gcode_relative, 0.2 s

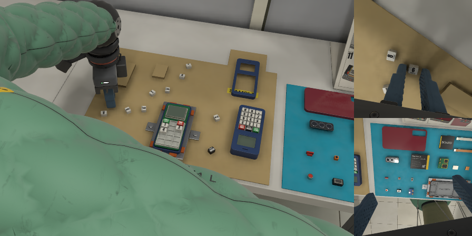R 593 82 1110, 0 0 -100, 0 -100 0, 110. L 695 643 821, 0 0 -100, 100 6 0, 21. Base. Camera 98 547 1458, 64 -7 -77, -8 -100 2

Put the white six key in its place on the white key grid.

T2 G91 G1 X-0.7 Y-0.3 Z-0.1 A0.0 B0.0 C0.0 S10.9
